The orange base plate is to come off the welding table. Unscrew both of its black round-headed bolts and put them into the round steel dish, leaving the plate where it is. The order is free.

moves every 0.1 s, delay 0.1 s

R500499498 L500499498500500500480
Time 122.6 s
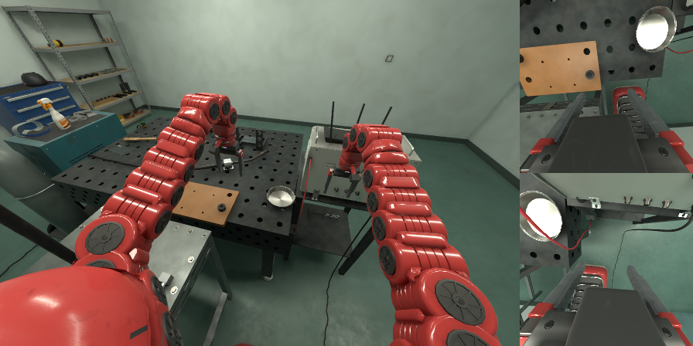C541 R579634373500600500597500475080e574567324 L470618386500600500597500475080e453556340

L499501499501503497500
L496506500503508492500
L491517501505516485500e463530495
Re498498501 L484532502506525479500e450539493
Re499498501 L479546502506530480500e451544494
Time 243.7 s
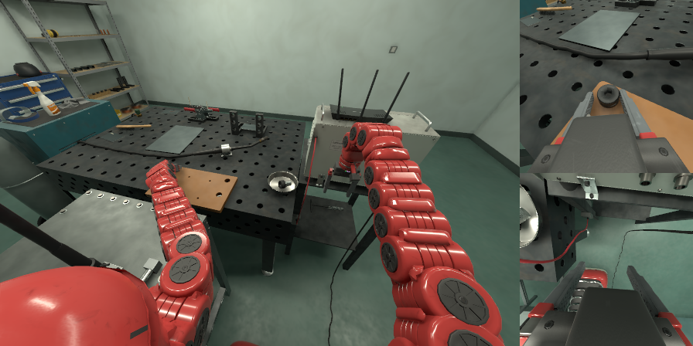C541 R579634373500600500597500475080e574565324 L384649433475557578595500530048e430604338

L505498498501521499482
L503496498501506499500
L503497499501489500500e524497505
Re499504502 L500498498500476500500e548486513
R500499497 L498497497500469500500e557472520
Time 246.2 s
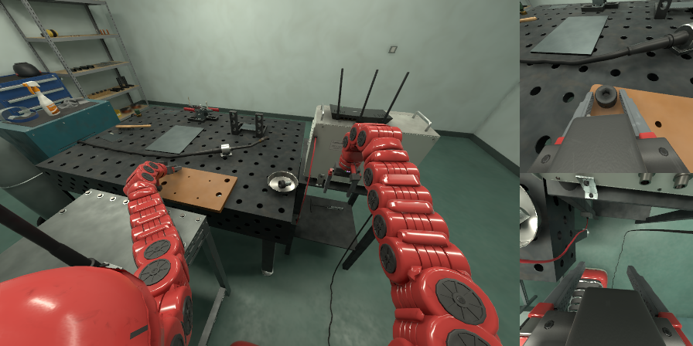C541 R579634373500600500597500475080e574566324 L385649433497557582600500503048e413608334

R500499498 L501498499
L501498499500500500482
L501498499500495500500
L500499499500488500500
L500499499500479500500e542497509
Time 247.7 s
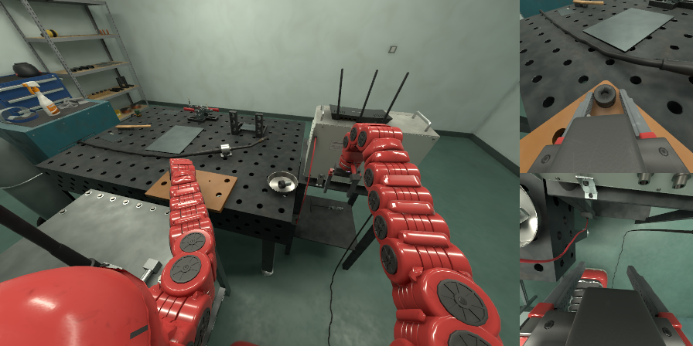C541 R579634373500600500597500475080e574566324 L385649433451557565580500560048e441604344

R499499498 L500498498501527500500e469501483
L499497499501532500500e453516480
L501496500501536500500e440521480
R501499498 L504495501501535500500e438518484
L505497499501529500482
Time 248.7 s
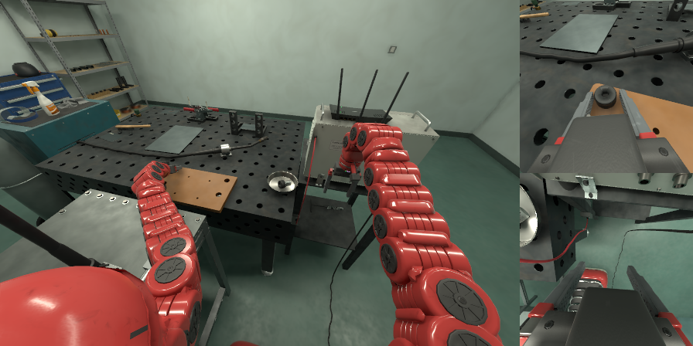C541 R579634373500600500597500475080e574566324 L385649433485557581598499519048e420607335

L499497497500472501500e547463523
R500499498 L501499496499478501500
L501499496499482500500
L502499496499482500500
L503499496499481500510
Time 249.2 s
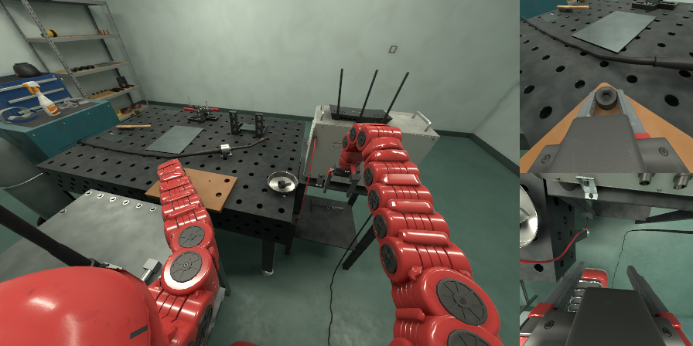C541 R579634373500600500597500475080e574566323 L384649433458557571586500551039e437597342

R502498496 L502499496500487500509
L502499497501499500500e500505502
R502499497 L499497497501512500500e487501492
L500498498501522500500
R499499499 L499498499501527500500e460523479
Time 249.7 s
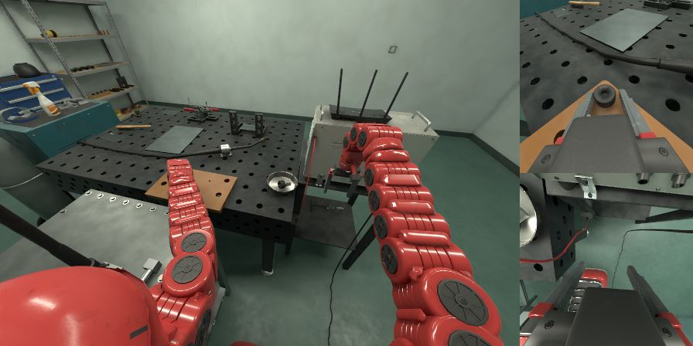C541 R579634373500600500597500475080e574566324 L385649433454558568583500556048e440603343

L501498501501533500500
R500498497 L503499501501536500500
L505499499501535500500
R500499498 L505497498502530499482
L503495498502515499500
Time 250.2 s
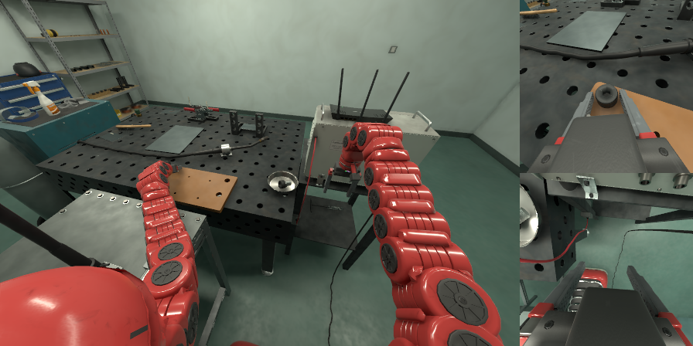C541 R579634373500600500597500475080e574566324 L385649433485558580598500518048e421611335

R501500498 L502495498501499499500
L502498498500482500500
R501499498 L500498498500471500500e553494514
R501498497 L499498498500466500500e562480523
L498498497500465500500e562469527
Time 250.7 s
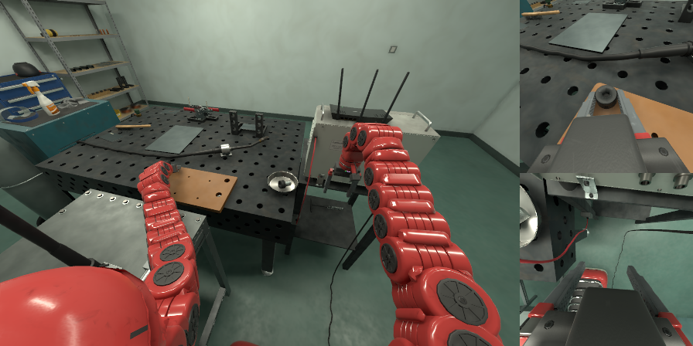C541 R579634374500600500597500475080e574566324 L384649434477557579596500528040e422612335

L500498496500469500500e552472525
L501498496499473500500e536487520
R498498498 L502498496499483500510e520498511
L502498496500496500509e505504503
L502499498500511500500e489503493
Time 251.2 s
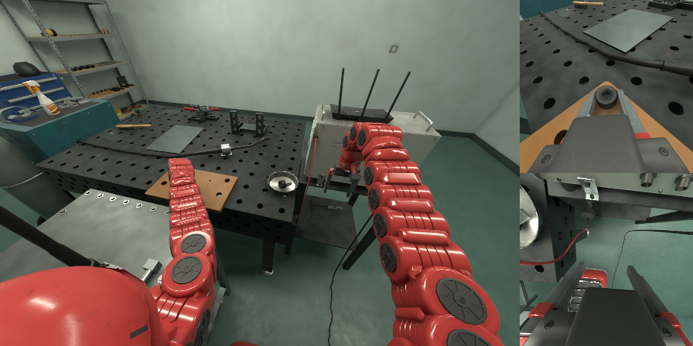C541 R579634373500600500597500475080e574565323 L385648433449557565579500562039e441604342

R502499497 L502498498500523500500e472511483
L501498500500531500500
L500498500501537500500
L503498501501539499500
L504497499502535499500
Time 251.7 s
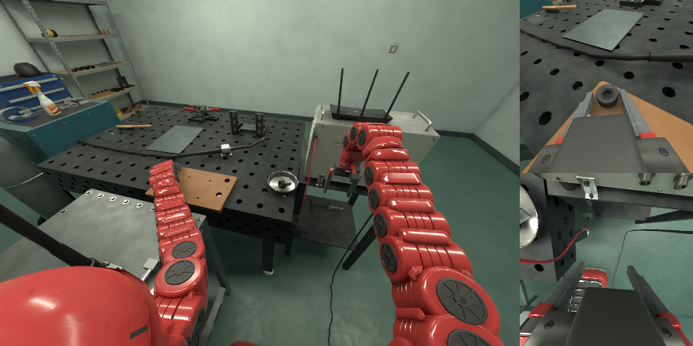C541 R579634373500600500597500475080e574565324 L384649433472558577594501534048e429610337

R501499497 L504494499502528499500
L503492499502518500500
hold
R500499498 L502497498
hold
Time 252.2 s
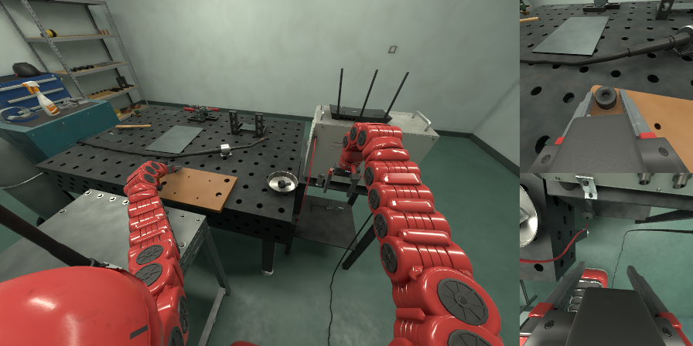C541 R579634373500600500597500475080e574565324 L385648433496557582600500505048e413610333

L501499498
hold
R501499498
hold
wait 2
L501499498500494500482
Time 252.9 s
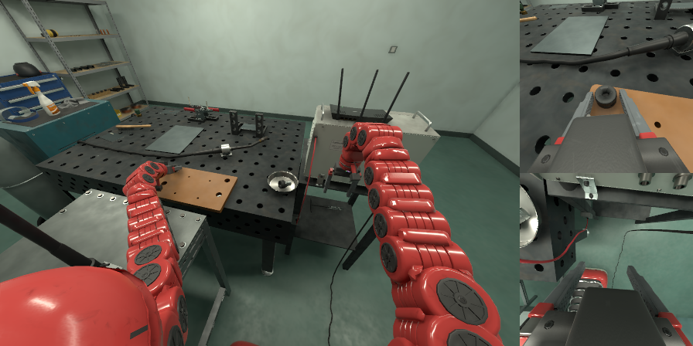C541 R579634373500600500597500475080e574565324 L386648433497557582600500504048e412610333

L500499498500486500500
L500500498500475500500
L499497499500468500500e557496514
L499497500500464500500e566478524
R501499497 L499497499501464500500e566465531
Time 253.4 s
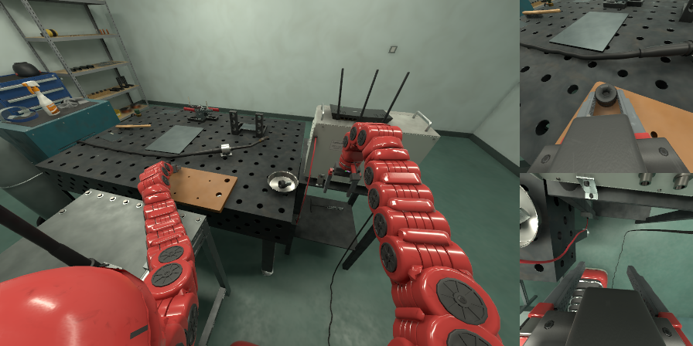C541 R579634374500600500597500475080e574565324 L385649433476557578596500529039e422614334

L500497498500468500500e553468527
L502496497500474501510
L502496496500487500509
R499497496 L501496497500501500500e499503499
L500496497501516500500e480509488
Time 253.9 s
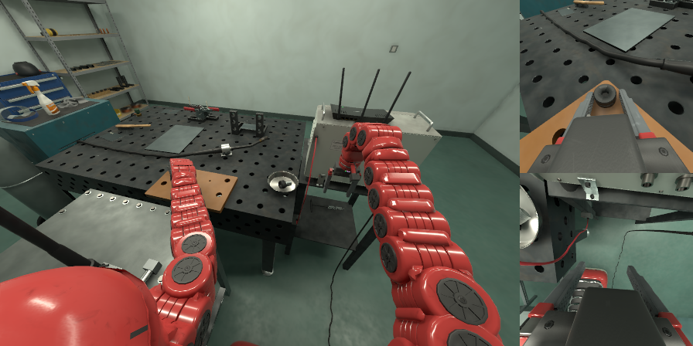C541 R579634373500600500597500475080e574565323 L385649432449557564578500562048e442605342

L501497499500527500500e461520479
L500499500501535500500
R499499499 L502497502501539500500
L504498500501538499500
L505495500502534499482
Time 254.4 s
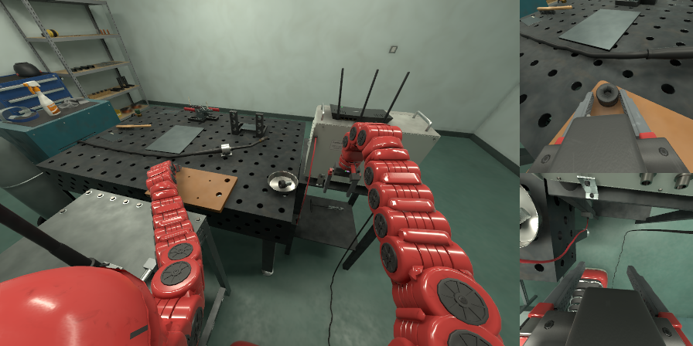C541 R579634373500600500597500475080e574565324 L385650433475558578595501530048e427612336

L503492499502520499500
L502493499502504500500
L502494499501487500500
R501499497 L502494499501474500500
R501498496 L499493499501466500500e561484520
